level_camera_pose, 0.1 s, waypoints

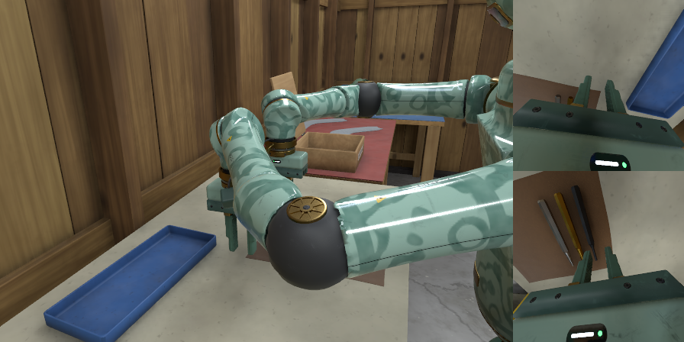R 46 357 782, 0 100 0, -92 0 39, 24. L -34 361 608, 1 100 0, -93 1 36, 26. Base. Camera 423, -1 34 94, 100 2 0
R512589445500600500408500539024 L492590402501600500407501536026 B500500500

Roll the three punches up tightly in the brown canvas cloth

R513589459500600500407500538027 L496592420500600500406500535026
